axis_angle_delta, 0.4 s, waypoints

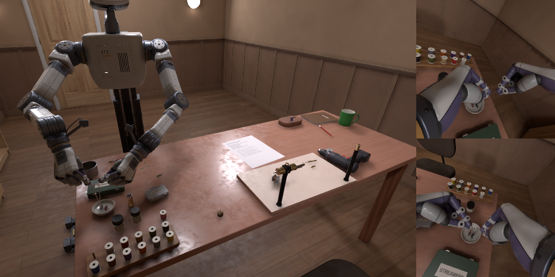R 717 -105 135, -8 34 -94, 100 5 -6, 0, tips 9 43 124, 18 46 124, 6 45 63, -10 43 56, -22 42 51. L 713 -57 133, 2 -91 -42, -100 -5 6, 0, tips 9 -42 124, 18 -45 124, 6 -45 63, -10 -43 56, -22 -42 51. Base. Camera 1449 135 660, -85 23 -47, 26 97 1

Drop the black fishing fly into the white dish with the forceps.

right position: 0.1 -0.8 -0.2; rotation: 0.21 -0.01 0.98 0.3; gripper: 0.1; thumb: 1.0 3.1 -1.5; index: 0.6 -2.7 -1.7; middle: 0.0 0.0 -0.1; ring: 0.0 0.0 0.0; little: 0.1 -0.1 0.1
left position: -0.1 0.8 -0.2; rotation: -0.18 -0.43 -0.88 0.4; thumb: 1.0 -3.1 -1.5; index: 0.6 2.6 -1.7; middle: 0.0 0.0 0.0; ring: 0.0 0.0 0.0; little: 0.0 0.0 0.0
base: 0.0 0.0 0.0
